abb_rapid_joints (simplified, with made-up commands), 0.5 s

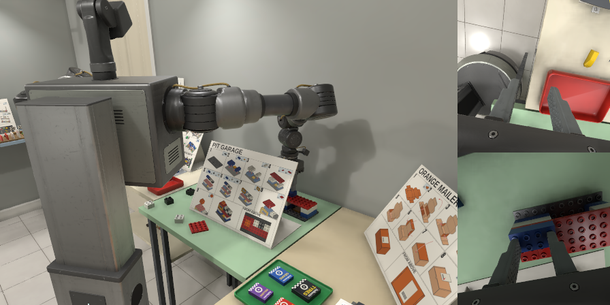R joints 88 59 -113 91 -66 -1 -23, 484 -476 87, 0 0 -100, -56 -83 0, 37. L joints 98 23 -126 105 -57 0 45, 493 203 107, 0 0 -100, 83 -56 0, 41. Torso joints 781. Base. Camera -718 -524 652, 92 23 -33, 23 -97 -4
T_ROB_R: MoveAbsJ [88.4,58.5,-112.6,91.5,-66.2,-1.4,-22.9], v10, fine, tool0;
T_ROB_R: g_MoveTo 37.5;
T_ROB_L: MoveAbsJ [98.5,23.4,-125.9,104.8,-56.8,-0.2,44.5], v10, fine, tool0;
T_ROB_L: g_MoveTo 40.8;
Set_torso [780.9];
Set_base [0.0,0.0,0.0];

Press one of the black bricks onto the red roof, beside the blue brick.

T_ROB_R: MoveAbsJ [89.6,51.9,-110.9,92.5,-68.9,-1.0,-16.2], v150, fine, tool0;
T_ROB_R: g_MoveTo 41.5;
T_ROB_L: MoveAbsJ [98.5,23.5,-125.9,104.7,-56.8,-0.2,44.4], v10, fine, tool0;
Set_base [-0.2,0.0,0.0];
